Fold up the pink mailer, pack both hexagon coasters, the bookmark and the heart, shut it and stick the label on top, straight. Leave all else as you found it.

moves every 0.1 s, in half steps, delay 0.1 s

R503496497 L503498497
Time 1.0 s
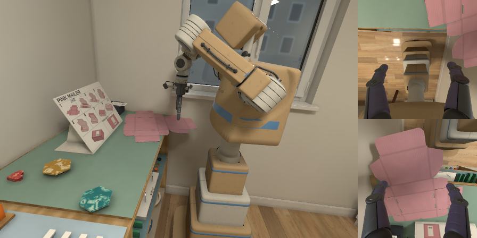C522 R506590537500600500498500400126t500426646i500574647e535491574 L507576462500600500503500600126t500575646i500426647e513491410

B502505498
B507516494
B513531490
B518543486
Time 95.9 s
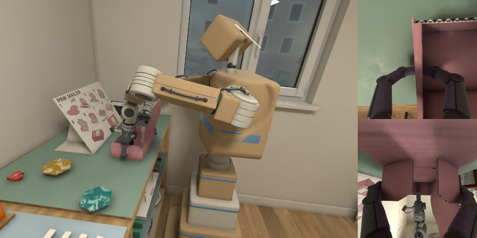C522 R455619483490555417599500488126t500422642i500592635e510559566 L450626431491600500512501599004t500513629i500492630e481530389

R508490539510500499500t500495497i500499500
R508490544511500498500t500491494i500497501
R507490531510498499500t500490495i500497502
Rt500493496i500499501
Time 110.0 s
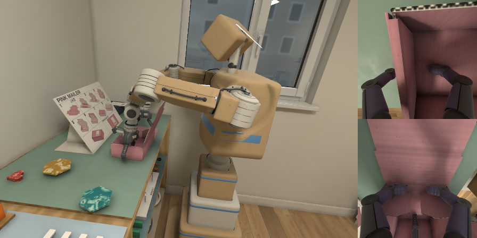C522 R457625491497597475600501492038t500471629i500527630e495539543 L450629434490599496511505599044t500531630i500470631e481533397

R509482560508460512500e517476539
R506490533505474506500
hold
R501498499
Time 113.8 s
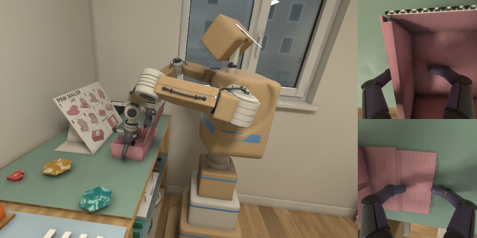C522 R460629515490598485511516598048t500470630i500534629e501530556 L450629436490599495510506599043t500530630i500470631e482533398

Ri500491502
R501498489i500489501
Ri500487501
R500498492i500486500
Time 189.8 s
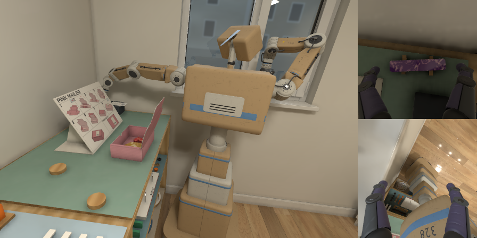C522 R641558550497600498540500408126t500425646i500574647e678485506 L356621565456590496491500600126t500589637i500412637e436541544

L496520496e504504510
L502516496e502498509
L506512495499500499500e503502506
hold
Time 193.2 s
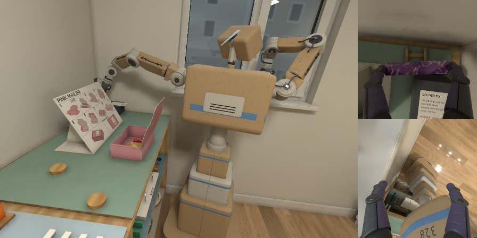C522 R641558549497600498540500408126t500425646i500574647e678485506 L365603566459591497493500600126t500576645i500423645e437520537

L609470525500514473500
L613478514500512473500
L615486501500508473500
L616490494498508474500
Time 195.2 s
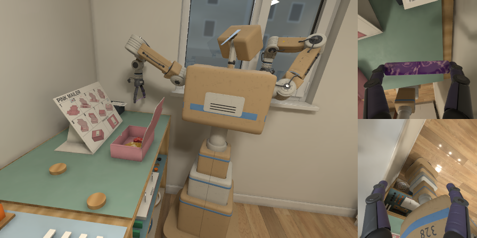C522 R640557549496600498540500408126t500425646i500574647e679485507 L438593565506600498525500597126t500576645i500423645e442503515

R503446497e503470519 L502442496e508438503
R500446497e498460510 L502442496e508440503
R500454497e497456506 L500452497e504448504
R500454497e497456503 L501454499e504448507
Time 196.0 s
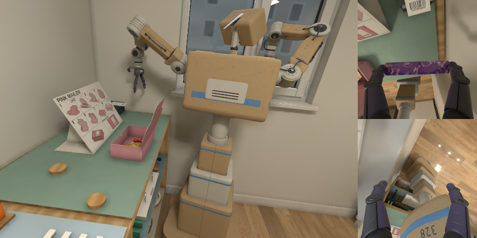C522 R641539550497600498540500408126t500425646i500574647e680471511 L438575565506600498525500597126t500576645i500423645e445481517

hold
hold
hold
R502498496 B500500502
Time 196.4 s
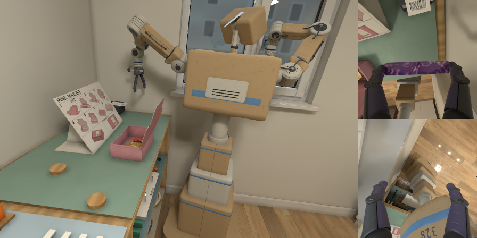C522 R641539550497600498540500408126t500425646i500574647e681471511 L438575565507600498525500597126t500575646i500422645e445480517

B497500509
B493499520
B489497532
L500496494 B486496542
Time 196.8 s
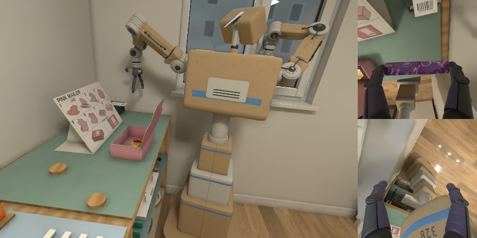C522 R639539551497600498543500410126t500425646i500574647e680471513 L436575561506600498523500597126t500575646i500422645e444480512

B483496553
B480495561
B477494570
B475494576
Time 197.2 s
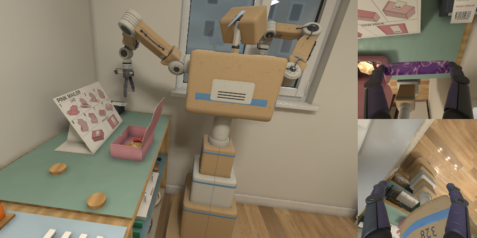C522 R630539553497600498555500416126t500425646i500574647e676471521 L428575534507600500509500600126t500575646i500422645e443480488

B473493581
B472493584
B472493584
B472493584
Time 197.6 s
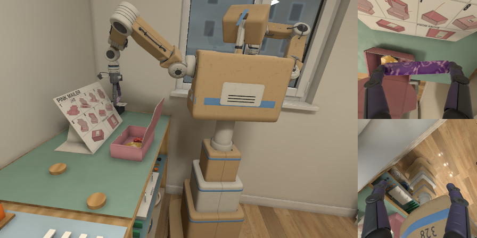C522 R614539553498600497574500433126t500425646i500574647e668471533 L423575484507600501484500599126t500575646i500422645e448480449

B473493582
B474493578
B476494571
B479495563
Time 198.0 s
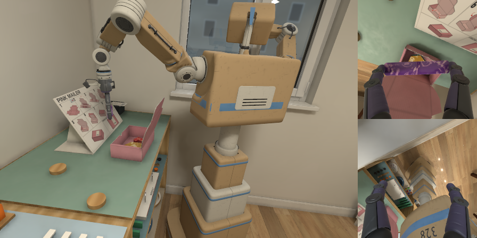C522 R601539551498600497586500449126t500425646i500574647e656471543 L428575445506600503464500593126t500575646i500422645e462480410

B482495556
B485496545
B488497534
B492498523
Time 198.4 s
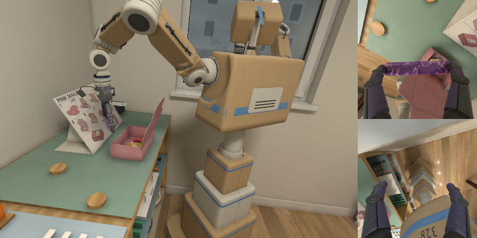C522 R591539547499600496594500465126t500425646i500574647e647471548 L439575412506600504448500586126t500575646i500422645e477480386

B496499512
B500501507
B502503512
B503504522
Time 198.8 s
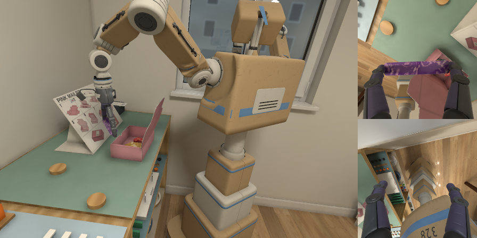C522 R589539546499600496595500468126t500425646i500574647e644471550 L441575406505600504445500584126t500575646i500422645e481480379

B504506533
B505508544
B505510554
B506511562
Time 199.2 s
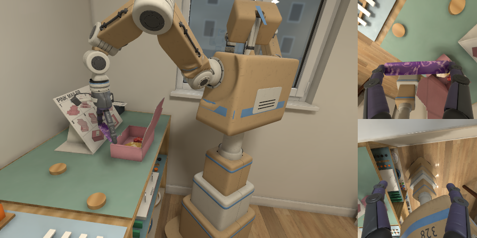C522 R576539546499600496598500479126t500425646i500574647e633471555 L444575391505600504437500577126t500575646i500422645e486480371

B507513569
B508514577
B508515581
B508515583
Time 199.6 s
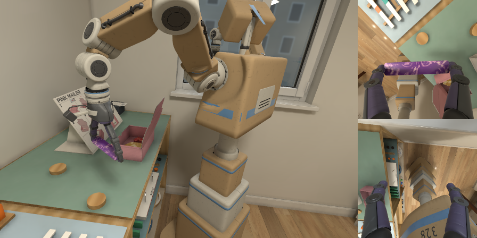C522 R552539542500600496600500499126t500425646i500574647e607471562 L454575364504600505422500563126t500575646i500422645e499480353

B508516584
B508516585
B508516583
B507515580
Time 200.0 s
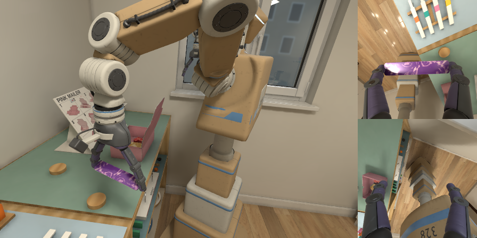C522 R529539533501600496598500520126t500425646i500574647e575471564 L470575339503600506411500546126t500575646i500422645e519480336

B507514575
B507512568
B506511562
B505510552
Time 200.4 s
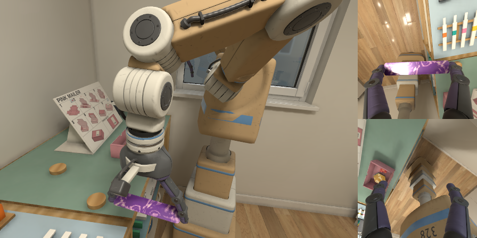C522 R507539519502600497592500540126t500425646i500574647e545471560 L492575317501600507403500525126t500575646i500422645e540480324

B504508544
B504506534
B502504522
B501502511
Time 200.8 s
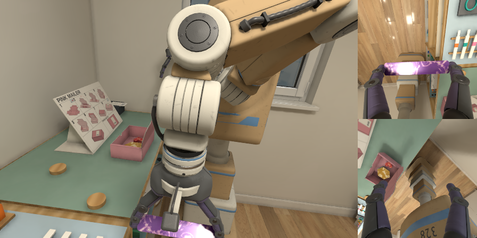C522 R495539508502600497585500552126t500425646i500574647e529471554 L508575305501600507401500512126t500575646i500422645e553480319

hold
hold
hold
hold
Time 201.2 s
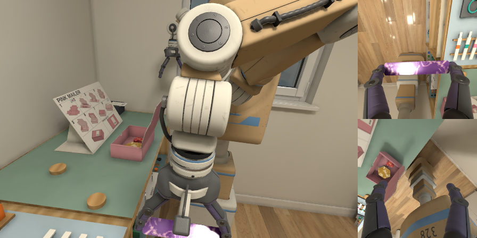C522 R494539508502600497585500553126t500425646i500574647e526471553 L509575305501600507401500511126t500575646i500422645e556480319

hold
hold
hold
R492538488491482502500t500509500i500490500e494512511 L488510541511516509500
R483580475483462505500t500512500i500488500e482530522 L474522581522532515500
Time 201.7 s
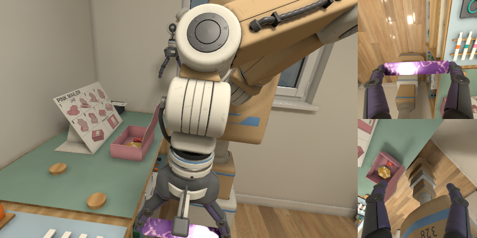C522 R494539507502600497585500553126t500425646i500574647e526471553 L509575305501600507401500511126t500575646i500422645e555480319

R479602468478454509500t500511500i500489500e469550528 L461528603527540518500
R480604467477454513500t500508499i500489499 L458526603527542518500
R482604465475458514500t500506500i500489500 L454524601525542518500
R486594467477462513500t500505500i500489500 L454522598520542517500
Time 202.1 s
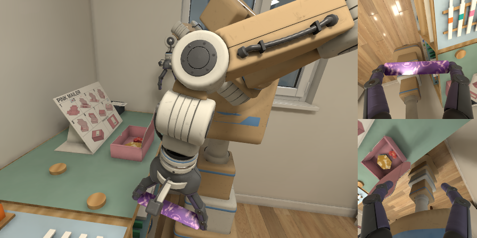C522 R490557501500599485566511574104t500439646i500560647e521479557 L501581323493597524407485534126t500575646i500422645e556486315

R494562478485476511500t500506500i500488500 L450520600519544515500
R500524492493490507500t500507500i500488500 L449518601516544515500
Rt500508500i500488500 L449514601513542515500
Rt500508500i500488500 L450512600511542515500
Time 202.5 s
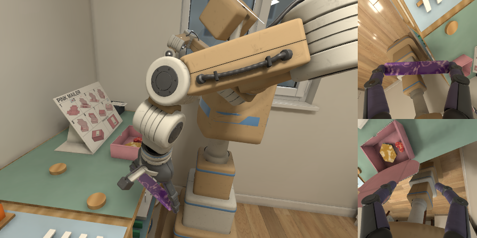C522 R488571496498597475551523583082t500447646i500545647e516489560 L491585343493592538424471558126t500575646i500422645e546495310

R501498501t500508500i500495500 L452510598508542512500
Rt500508500i500495500 L452510598507542510500
Rt500508500i500497500 L458506590504536510500e399664517
Rt500510500i500497500 L467504579501530510500e406608534
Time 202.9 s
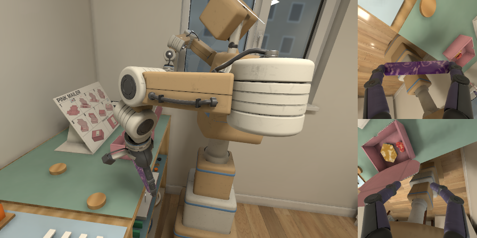C522 R488570496498597474551523583064t500455646i500536647e516489561 L481588360497590544444462574126t500575646i500422645e528518306

Rt500507499i500487498 L469502579498532510500e406546542
Rt500504500i500499500 L470504589495536510500e397518553
Rt500509499i500489498 L463504602494540511500e385504570
Rt500501500i500505500 L464506606491542514500e389492580
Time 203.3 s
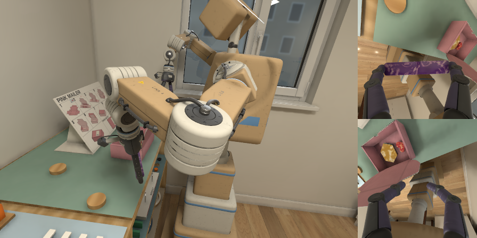C522 R488570496498597474551523583045t500466646i500528646e516489561 L472590380503589545469458585126t500575646i500422645e509532314

Ri500504500 L468508610489542515500e394482591
Ri500507501 L474508611488542516500e403474602
L475508612488540516500e414464611
L478510615486540518500e422452622
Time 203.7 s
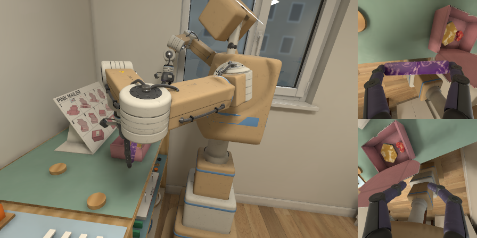C522 R488571496498597474551523583047t500467646i500531646e516489561 L465592401508593536499464593126t500575646i500422645e487529332

Re499498499 L481514615486540521500e436446632
L482512614485540525500e453442638
L483510612486540526500e469444644
L483512612487540528500e484462642
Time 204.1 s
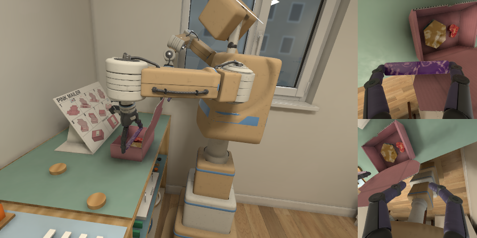C522 R488570496498597474551524583049t500467646i500533646e516488561 L460595421505597526526474593126t500575646i500422645e473518358

L482508614490538531500
L483504612491538532500
L485500605493536531500
L493498569496524520500
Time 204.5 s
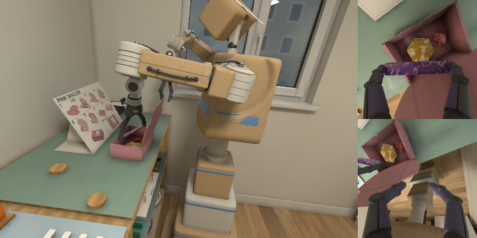C522 R488571496498597474551524583049t500467646i500533646e516489561 L454598446490598515558493581126t500575646i500422645e472512386

L500498524
L503498500
hold
hold
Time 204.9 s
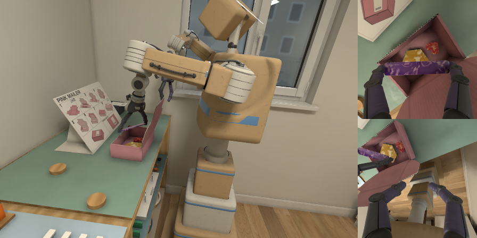C522 R488571496498596474551524583049t500467646i500533646e516489560 L453598455483598514567501575126t500575646i500422645e474512396

hold
R503498500 L503498497
R503498500 L503498494
hold
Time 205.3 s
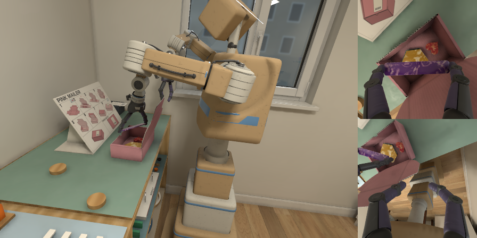C522 R488571496498596474551524583049t500467646i500533646e516489561 L453598456483597515566500575126t500575646i500422645e474512395

hold
hold
L504532496
L505568493
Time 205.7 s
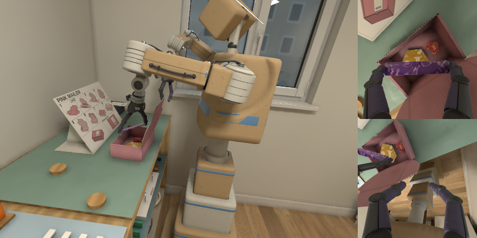C522 R488571496498596474551524583049t500467646i500533646e516489561 L453598455483597515566500575126t500575646i500422645e473512395

L505584493
L503578494
L503566494
L503552497
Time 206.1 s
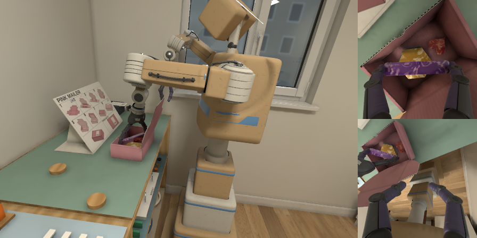C522 R488571496498596474551524583049t500467646i500533646e516489561 L453613455484598515566500575126t500575646i500422645e473522396

L503538497
L503526497
L502514496
hold
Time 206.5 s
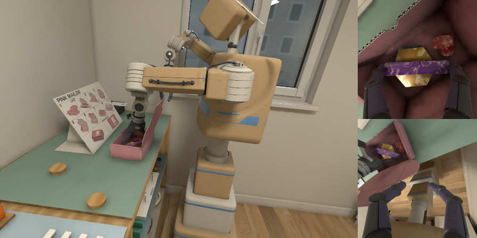C522 R488571497498596474551524583049t500467646i500533646e516489561 L453623454483598515566500575126t500575646i500422645e474528397

hold
hold
hold
hold
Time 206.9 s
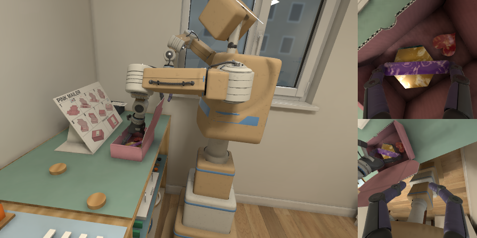C522 R488571496498596474551524583049t500467646i500533646e516489561 L453623454483597515566500575126t500575646i500422645e474529397

L500496497
hold
hold
hold
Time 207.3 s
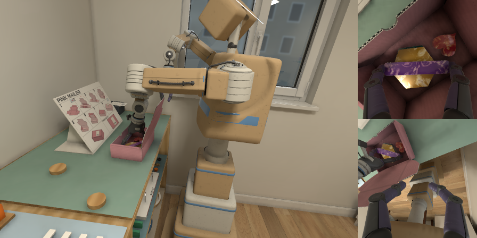C522 R488571496498596474551524583049t500467646i500533646e516489561 L453623454483597515566500575126t500575646i500422645e474528397

Lt500493503i500511504
Lt500501500i500500501
Lt500502499i500498499
Lt500503498i500496498
Lt500506495i500496496
hold
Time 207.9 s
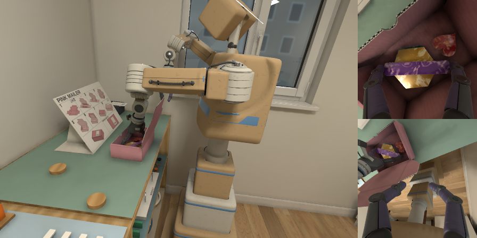C522 R488571496498596474551524583049t500467646i500533646e516489561 L453623454483597515566500575126t500578644i500420644e474528397

Lt500503498i500499499
hold
Li500501501
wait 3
L503486497
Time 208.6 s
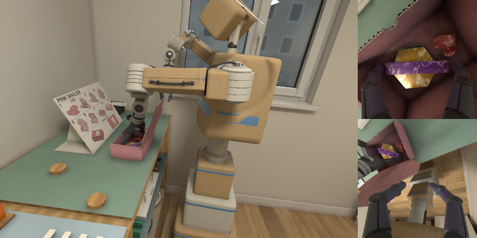C522 R488571496498596474551524583049t500467646i500533646e516489561 L453623454483597515566500575126t500583641i500418642e474528397

L503466497
L503440497
L503416497
L498410486502492496500
